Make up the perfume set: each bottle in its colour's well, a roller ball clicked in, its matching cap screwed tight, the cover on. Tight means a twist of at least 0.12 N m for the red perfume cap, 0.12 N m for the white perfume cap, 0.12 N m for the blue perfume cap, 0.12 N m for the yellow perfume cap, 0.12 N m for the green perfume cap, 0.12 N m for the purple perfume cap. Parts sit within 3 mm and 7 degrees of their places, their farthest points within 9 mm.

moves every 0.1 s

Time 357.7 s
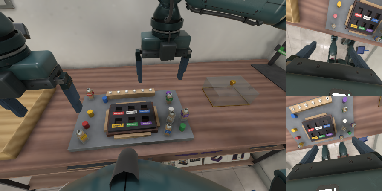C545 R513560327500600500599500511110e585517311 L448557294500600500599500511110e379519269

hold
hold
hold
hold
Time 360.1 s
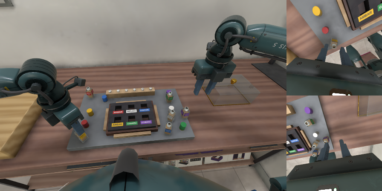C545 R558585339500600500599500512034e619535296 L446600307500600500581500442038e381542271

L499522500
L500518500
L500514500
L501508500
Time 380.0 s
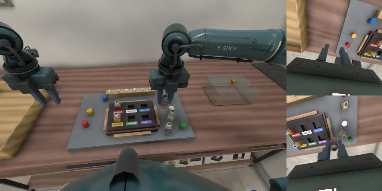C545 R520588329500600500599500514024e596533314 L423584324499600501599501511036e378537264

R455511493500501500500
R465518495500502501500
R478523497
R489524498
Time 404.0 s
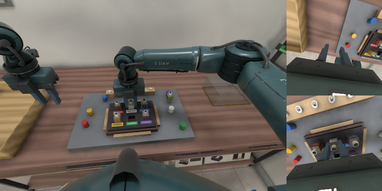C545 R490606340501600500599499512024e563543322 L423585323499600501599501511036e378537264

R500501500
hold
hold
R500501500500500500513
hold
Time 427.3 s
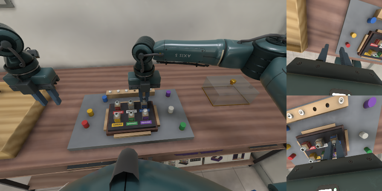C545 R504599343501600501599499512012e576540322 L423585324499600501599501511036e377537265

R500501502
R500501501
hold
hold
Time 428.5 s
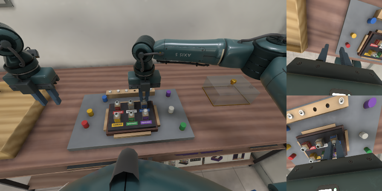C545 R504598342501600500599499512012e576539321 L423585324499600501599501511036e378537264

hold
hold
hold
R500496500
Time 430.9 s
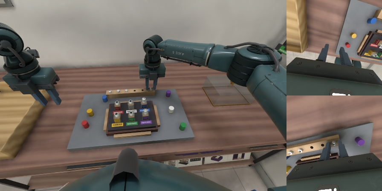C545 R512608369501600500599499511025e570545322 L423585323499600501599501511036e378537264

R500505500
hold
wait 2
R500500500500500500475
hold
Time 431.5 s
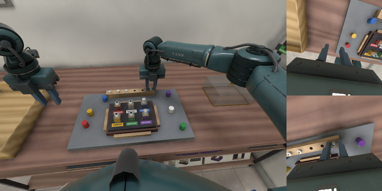C545 R512609369501600500599499511024e570546322 L423585324499600501599501511036e378537264

hold
hold
hold
hold
R500493499
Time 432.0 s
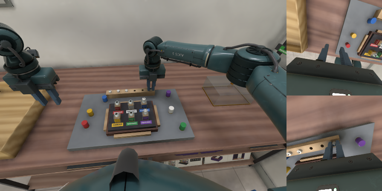C545 R512609369501600500599499511012e570546322 L423585324499600501599501511036e378537264

R500482499
R497470495
R494462487
R488465475
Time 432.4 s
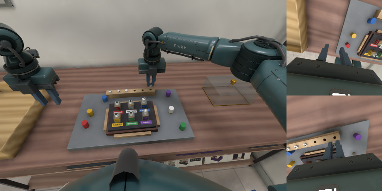C545 R511598367500600500599500511012e571541322 L423585324499600501599501511036e378537264

R483475463
R478488454499500500500
R477495451
R476499451
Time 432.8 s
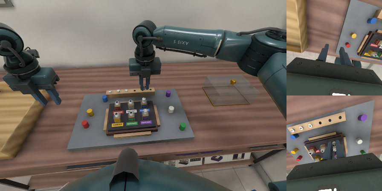C545 R503591349500600501599499511012e573537322 L423585324499600501599501511036e378537264

R477500452e492496501
R480502457e491495501
R483503462499499500500e491497501
R486506470e491502501
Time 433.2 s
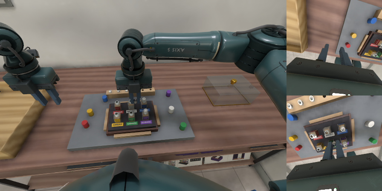C545 R495591331500600501599499512012e569535322 L423585324499600501599501511036e378537264

R490510479
R494510488
R497506495
hold
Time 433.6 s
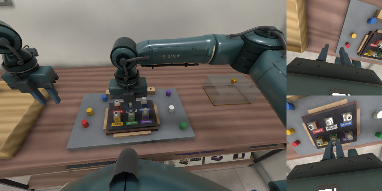C545 R492594325501600500599499512012e567536322 L423584323499600501599501511036e378537264

hold
hold
R500501501
R500502501
R499504501
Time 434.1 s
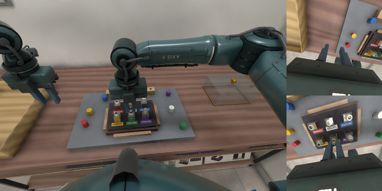C545 R492594325500600500599500512012e567536322 L423584324499600501599501511036e378537264

R499505501
R500506500
R500506500
R500505500
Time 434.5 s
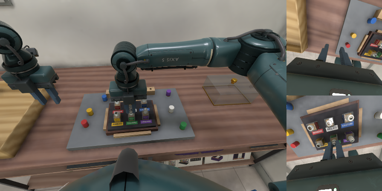C545 R492597325500600500599500512012e567537322 L423584323499600501599501511036e378537264

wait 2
R500501500
R500503500
R500505500
R500507500
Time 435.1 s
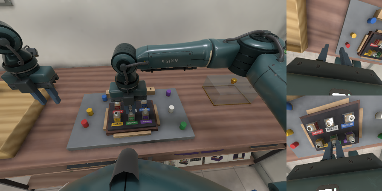C545 R492597326500600500599499512012e566538322 L423584324499600501599501511036e378537264

R500509500
R500511500
R500514500
R500516500
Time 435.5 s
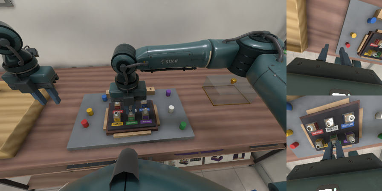C545 R492598326501600501599499512012e566538323 L423584324499600501599501511036e378537265

R500519500
R500501501
hold
hold
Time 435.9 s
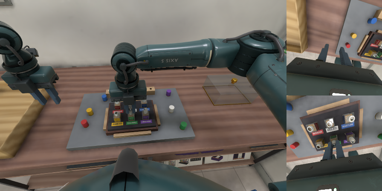C545 R488593325501600500599499510012e563533319 L419580323499600501600501510036e373532265

hold
hold
hold
R500500500
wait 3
R500500500500500500522 L509502507500500500489
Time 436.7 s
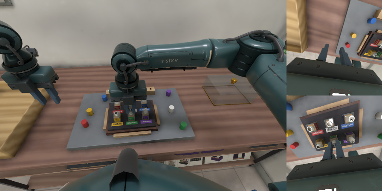C545 R492597326501600500599499512012e566538322 L423584324499600501599501511036e378537264

R500498500 L519504515
R502488500 L528506523
R505477500 L533507527
R517471503 L537507530
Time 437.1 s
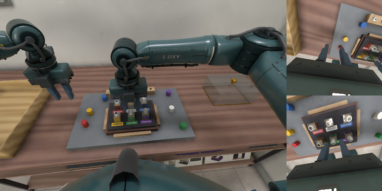C545 R493593326501600500599499512034e567536322 L433586332499600500599501511035e384537276

R532472506 L540508532
R545481509 L541508533
R552492510 L541508533
R555499510 L541508533
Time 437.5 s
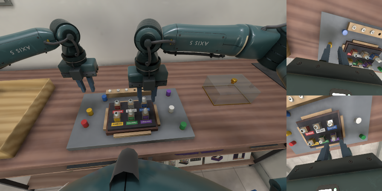C545 R509584329500600500599500512034e583532319 L449589346499600500599501512025e399538291

R556500510 L540508533
R556500511 L538509531
R555500511 L535512529
R553501510500500500500e539502473 L528516523
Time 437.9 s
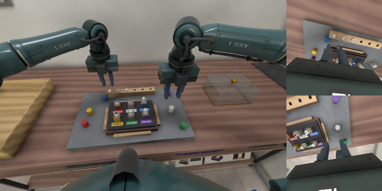C545 R532584334500600500599500512034e603535310 L464593359499600500599501512025e417540302

R551501510e536501472 L521520518
R546500509 L513522511501499499500
R540500508 L507520506
R531500506 L502513502
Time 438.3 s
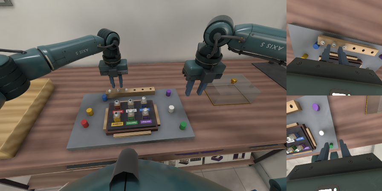C545 R552585338500600500599500512034e616535299 L471602365499600501599501512025e425544305

R524500505
R514500503
hold
hold
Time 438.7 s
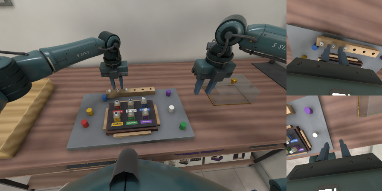C545 R559585339500600500599500512034e619536296 L471603365499600501599501512025e425545305

hold
hold
L499505500
L498511499
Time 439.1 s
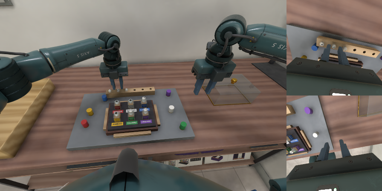C545 R558585339500600500599500512034e619536296 L471604365499600501599501512025e425545305

L498513499
L499510500
L500505500
hold
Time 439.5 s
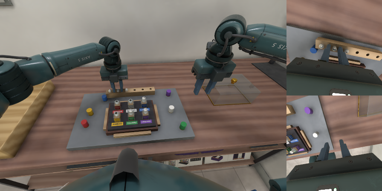C545 R558585339500600500599500512034e619536296 L470607365499600501599501512025e425547305

hold
hold
L500500500499500500475
hold
hold
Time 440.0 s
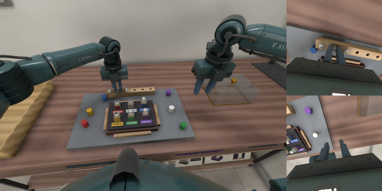C545 R558585339500600500599500512034e619536296 L470607365499600500599501512013e426547305

hold
hold
hold
L500493500
L500481500
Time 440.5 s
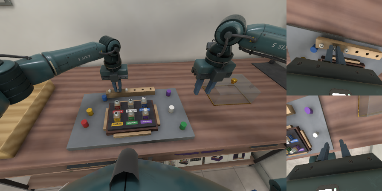C545 R558585339500600500599500512034e619536296 L470605365499600500599501512011e426547305

L501469493
L502463481
L503468466
L505480454e472486489
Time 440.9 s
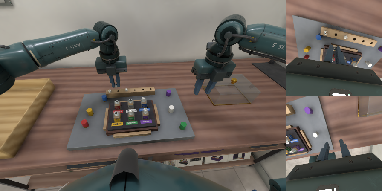C545 R558585339500600500599500512034e619536296 L472592355499600501599501512011e420540303

L507492447
L506498445
L506500448
L505501455
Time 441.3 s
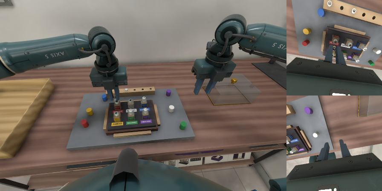C545 R558584339500600500599500512034e619536296 L475591334499600501599501512011e410538299

L505504464
L504508473
L502508483
hold
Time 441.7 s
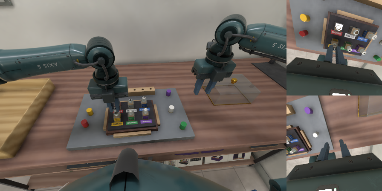C545 R558585339500600500599500512034e619536296 L476593324499600501599501512011e407539297

L500501498
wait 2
L501501501
L501502500
L501504500
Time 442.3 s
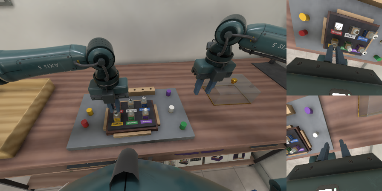C545 R558585339500600500599500512034e619536296 L477594324499600500599501512011e407539297

L501505500
L500506500
L500506500
L500506500
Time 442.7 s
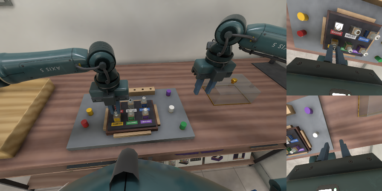C545 R558585339500600500599500512034e619536296 L477596324499600500599501512011e407541297

hold
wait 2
L500501500
L500503500
L500505500
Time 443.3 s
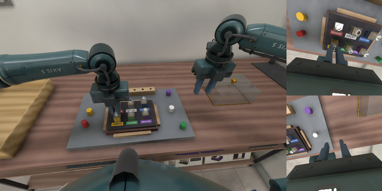C545 R558584339500600500599500512034e619536296 L477597324499600501599501512011e407541297

L500508500
L500509499
L500512499
L500514499
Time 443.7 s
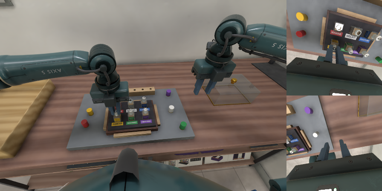C545 R558585339500600500599500512034e619536297 L477597324499600501599501512011e407541297

L500517499
L500519499
L500501501
hold
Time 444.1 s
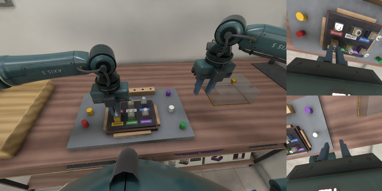C545 R558585340500600500599500512034e619536297 L477597324499600501599501512011e407541298

L500501501500500500500
hold
hold
hold
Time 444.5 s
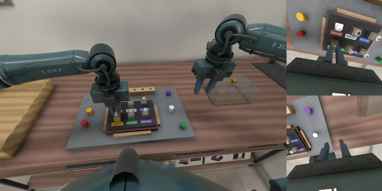C545 R555580337500600500599500510034e615532293 L473593323499600501599501510011e403537298

L500501499500500500514
hold
hold
hold
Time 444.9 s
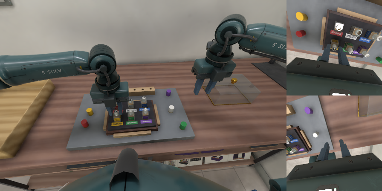C545 R555580337500600500599500510034e615532293 L473593323499600501599501510025e403537297

L500494501
L500483502
L501477510
L503479524
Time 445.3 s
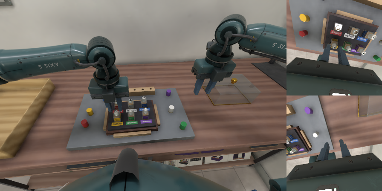C545 R558584339500600500599500512034e619536296 L477592325499600501599501512025e408539297

L505485539
L506493548
L507499553
L507501554
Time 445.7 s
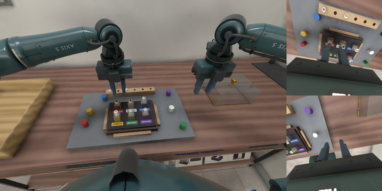C545 R558584339500600500599500512034e619536296 L479588344499600500599501512025e417537302

L506504552
L506510548
L505519538
L503527524
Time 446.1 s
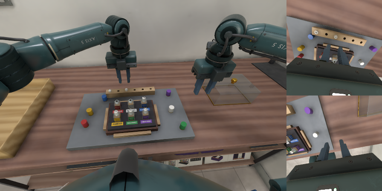C545 R558585339500600500599500512034e619536296 L481591363499600500599501512025e432539307

L501530512
L500528504
L500520501500500500500
L500510500
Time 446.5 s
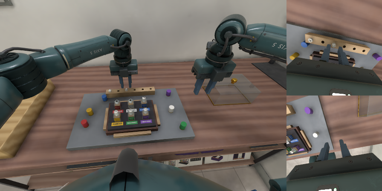C545 R558584339500600500599500512034e619536296 L481602366499600500599501512025e435544307

hold
L500500500
hold
L500503500
L499508500
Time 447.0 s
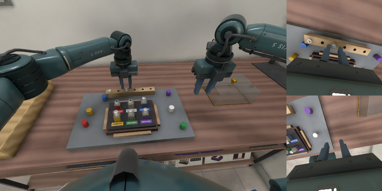C545 R558585339500600500599500512034e619536296 L481603366499600500599501512025e435545307

L498511500501500500500
L499510500
L500507500
L500504500
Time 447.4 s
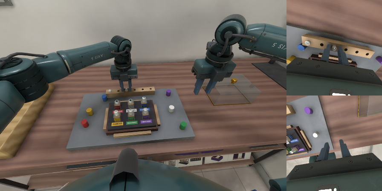C545 R558585339500600500599500512034e619536296 L480607366499600501599501512025e434547307

hold
hold
hold
L500500500500500500475
hold
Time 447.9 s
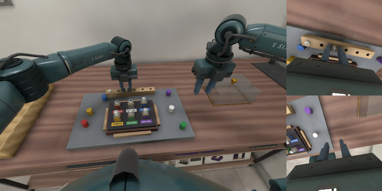C545 R558585339500600500599500512034e619536296 L480607366499600501599501512022e434547307

hold
hold
hold
hold
L500494500
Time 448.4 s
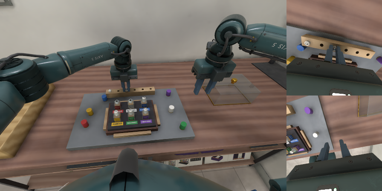C545 R558585339500600500599500512034e619536296 L480607366499600501599501512011e434547307

L500483500
L498471494
L496465484
L494467472
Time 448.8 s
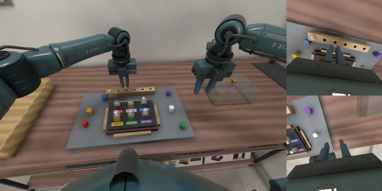C545 R558585339500600500599500512034e619536296 L480597363499600501599501512011e430542306

L491479461
L489491455
L490498457
L492502465
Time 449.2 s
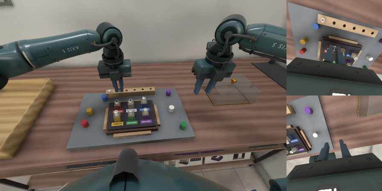C545 R558584339500600500599500512034e619536296 L476591346499600502599501512011e416539302

L495507474
L497508483
L499505492
hold
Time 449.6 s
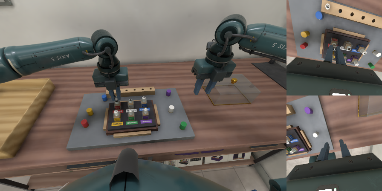C545 R558585339500600500599500512034e619536296 L475594339499600501599501512011e411540299

L500501500
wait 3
L499501501
L498503501
L499505500
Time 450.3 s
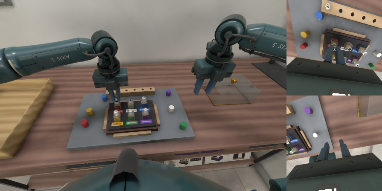C545 R558585339500600500599500512034e619536296 L475594339499600501599501512011e411541299

L500505500
L500506500
L500506500
hold
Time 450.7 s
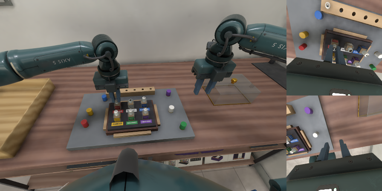C545 R558585339500600500599500512034e619536296 L475597339499600501599501512011e411542299

hold
L500501500
L500503500
L500505500
L500507500
